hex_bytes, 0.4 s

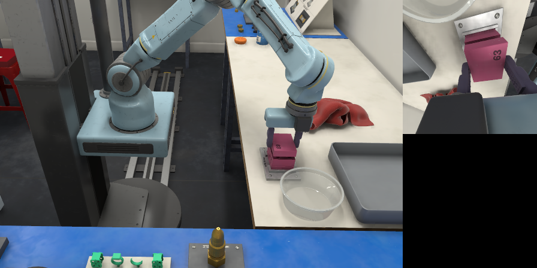R 236 512 696, 0 100 -1, -100 0 1, 54. Camera 583, 1 58 82, 100 -2 0

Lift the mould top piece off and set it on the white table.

67A7EB700800800800562
